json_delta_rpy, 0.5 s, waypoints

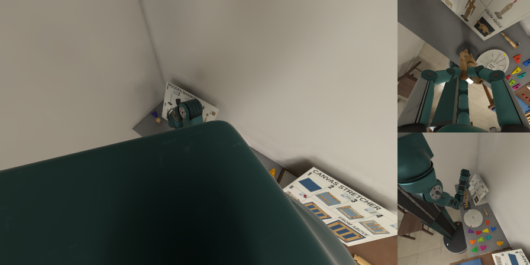R 46 386 1100, 3 3 -100, 74 -67 0, 15, tips 0 -15 150, 14 8 150, -13 8 150. Base. Head 75 64. Camera 46 61 1704, 12 43 -90, 96 -26 0

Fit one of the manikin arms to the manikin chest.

{"arm": {"position": {"x": 2.1, "y": -1.8, "z": -20.0}, "rotation": {"roll": -2.1, "pitch": -0.7, "yaw": 0.1}, "grip": 0.00, "thumb": {"thumb_x": 0.0, "thumb_y": 2.1, "thumb_z": -0.9}, "index": {"index_x": -6.0, "index_y": -5.0, "index_z": -3.7}, "middle": {"middle_x": 6.9, "middle_y": -2.9, "middle_z": -3.6}}}
